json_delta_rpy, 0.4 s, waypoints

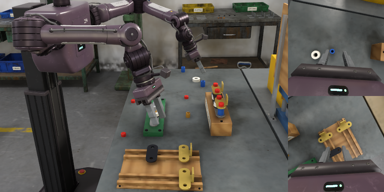R 555 -367 184, 33 -8 -94, -24 -97 -1, 39. L 627 340 107, 45 12 -89, 26 -97 0, 44. Base. Camera 769 -1267 684, -25 87 -41, 96 26 -4

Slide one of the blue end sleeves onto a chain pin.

{"right": {"position": {"x": 0.0, "y": -0.1, "z": -0.1}}, "left": {"position": {"x": 6.8, "y": 17.7, "z": -45.2}, "rotation": {"roll": 0.4, "pitch": -0.2, "yaw": 1.5}}}
